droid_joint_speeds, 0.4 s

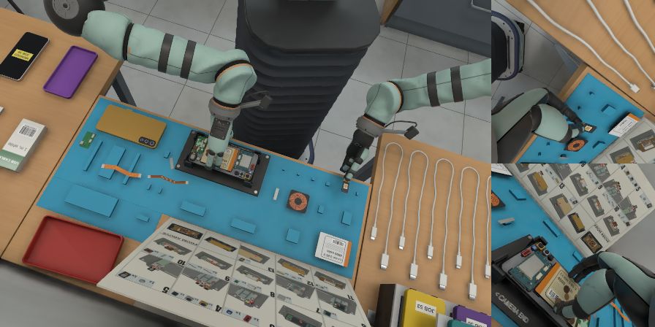R joints 39 59 -75 127 45 -106 139, 362 -233 48, -1 -3 -100, 92 -39 0, 43, tips 12 12 105, 18 66 105, 3 69 105. L joints 69 39 -117 109 0 -60 -43, 431 65 40, 86 -51 -6, 9 4 99, 0, tips 14 -35 104, 15 -44 105, 5 -38 52. Torso joints 303. Base. Camera 647 -244 724, -36 10 -93, 7 99 8

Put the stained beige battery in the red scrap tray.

[-0.01, 0.07, 0.02, 0.06, 0.00, 0.01, -0.01, 0.65, 0.000, 0.000, 0.000, 0.000, 0.000, 0.000, 0.000, 0.000, 0.000, 0.00, 0.00, 0.00, 0.00, 0.00, 0.00, 0.00, 1.00, 0.000, 0.000, 0.000, 0.000, 0.000, 0.000, 0.000, 0.000, 0.000, 0.000, 0.000, 0.000, 0.000]
